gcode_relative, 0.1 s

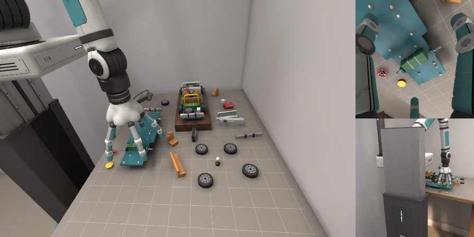R 388 -148 67, 0 0 -100, -9 -100 0, 158, tips 0 -91 147, 87 -28 146, 52 72 147, -53 72 147, -87 -28 147. Base. Camera 571 -560 406, -6 84 -55, 99 0 -11

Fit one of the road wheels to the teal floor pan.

G91 G1 X0.6 Y0.0 Z0.1
M100 (thumb) 0.0 1.1 0.4
